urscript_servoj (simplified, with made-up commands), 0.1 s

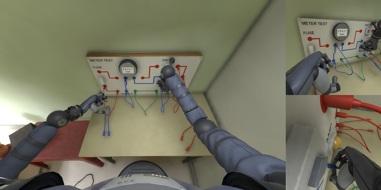R joints 39 9 -30 83 13 -97 139, 646 -119 150, 50 49 -72, -8 -80 -60, 1, tips 14 35 106, 19 56 109, 6 45 63, -11 43 56, -22 42 51. L joints -15 51 -4 124 60 -31 30, 449 202 192, 19 -67 -72, -97 0 -26, 17, tips 17 -24 107, 17 -69 108, 6 -43 74, -10 -40 66, -21 -39 60. Torso joints 749. Base. Head 0 52. Camera 123 0 695, 62 0 -78, 0 -100 0
right: servoj([0.6803, 0.1611, -0.5291, 1.4401, 0.2203, -1.6888, 2.4239])
right: rq_move(252)
right: set_thumb([0.014, 0.035, 0.106])
right: set_index([0.019, 0.056, 0.109])
right: set_middle([0.006, 0.045, 0.063])
right: set_ring([-0.011, 0.043, 0.056])
right: set_little([-0.022, 0.042, 0.051])
left: servoj([-0.2583, 0.8816, -0.0734, 2.1712, 1.0536, -0.5410, 0.5301])
left: rq_move(211)
left: set_thumb([0.017, -0.024, 0.107])
left: set_index([0.017, -0.069, 0.108])
left: set_middle([0.006, -0.043, 0.074])
left: set_ring([-0.010, -0.040, 0.066])
left: set_little([-0.021, -0.039, 0.060])
set_torso([0.749])
set_base([0.000, 0.000, 0.0000])
set_head([0.0003, 0.9007])

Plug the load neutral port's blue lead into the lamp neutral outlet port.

right: servoj([0.6980, 0.1538, -0.5273, 1.4074, 0.2198, -1.6720, 2.4167])
right: rq_move(255)
right: set_thumb([0.019, 0.052, 0.096])
right: set_index([0.022, 0.037, 0.096])
right: set_middle([0.007, 0.045, 0.063])
left: servoj([-0.2524, 0.8809, -0.0776, 2.1666, 1.0553, -0.5422, 0.5289])
left: rq_move(210)
left: set_thumb([0.017, -0.025, 0.107])
left: set_little([-0.021, -0.039, 0.059])
set_base([0.000, 0.000, 0.0004])
set_head([-0.0007, 0.9010])
